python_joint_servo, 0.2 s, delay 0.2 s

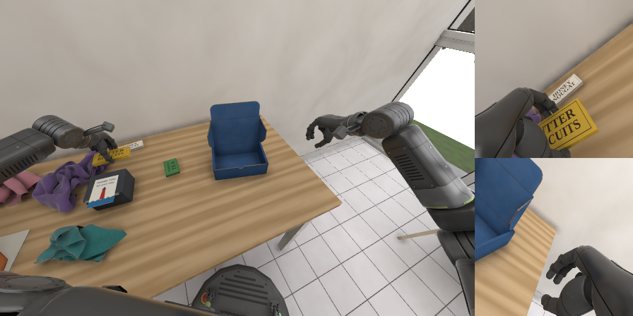R joints 57 42 -39 99 59 -69 7, 574 -186 964, 16 9 -98, 83 52 18, 24, tips 15 28 125, 24 67 126, 6 66 126, -10 40 66, -22 39 60. L joints 14 86 -17 94 59 -56 47, 449 588 894, 0 0 -100, -84 -54 0, 53, tips 15 -11 124, 24 -79 125, 6 -79 125, -10 -40 60, -21 -39 54. Torso joints 269. Base. Head 10 45. Camera 101 15 1356, 66 12 -75, 17 -99 -1
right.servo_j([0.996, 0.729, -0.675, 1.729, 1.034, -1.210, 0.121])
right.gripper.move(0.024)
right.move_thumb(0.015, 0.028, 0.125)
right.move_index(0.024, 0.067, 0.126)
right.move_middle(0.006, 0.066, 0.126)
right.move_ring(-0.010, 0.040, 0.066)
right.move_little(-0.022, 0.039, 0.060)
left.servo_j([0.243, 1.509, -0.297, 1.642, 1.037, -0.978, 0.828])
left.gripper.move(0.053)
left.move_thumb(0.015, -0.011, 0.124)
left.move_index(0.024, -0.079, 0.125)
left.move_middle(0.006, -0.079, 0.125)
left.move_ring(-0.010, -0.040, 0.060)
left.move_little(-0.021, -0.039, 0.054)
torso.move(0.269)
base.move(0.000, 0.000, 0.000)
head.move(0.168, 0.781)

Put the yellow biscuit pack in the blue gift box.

right.servo_j([0.997, 0.728, -0.676, 1.730, 1.033, -1.211, 0.123])
right.move_thumb(0.015, 0.027, 0.125)
right.move_index(0.025, 0.067, 0.126)
right.move_middle(0.006, 0.066, 0.125)
right.move_little(-0.021, 0.039, 0.059)
left.servo_j([0.336, 1.471, -0.257, 1.841, 0.972, -1.209, 0.949])
left.gripper.move(0.038)
left.move_thumb(0.016, -0.025, 0.123)
left.move_index(0.023, -0.072, 0.124)
left.move_middle(0.006, -0.072, 0.123)
left.move_ring(-0.011, -0.041, 0.056)
left.move_little(-0.021, -0.041, 0.051)
head.move(0.165, 0.780)
